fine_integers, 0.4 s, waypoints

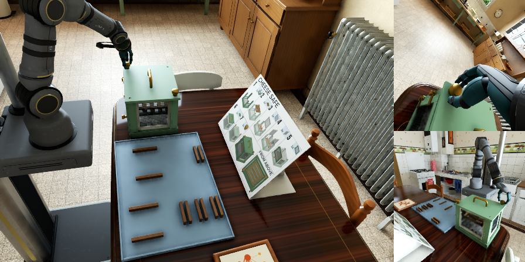R 329 352 225, 1 -2 -100, 35 94 -1, 31, tips 12 18 104, 18 61 105, 3 61 105. Base. Camera 311 -773 889, 23 69 -69, 97 -24 8
32885,35192,22533,5597,30779,-260,3059,1221,1774,10420,1828,6086,10526,316,6098,10511,0,0,0

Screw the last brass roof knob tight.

32999,35421,22646,-7612,30437,-55,3077,1236,1823,10423,1826,6084,10524,318,6041,10504,68,76,-1
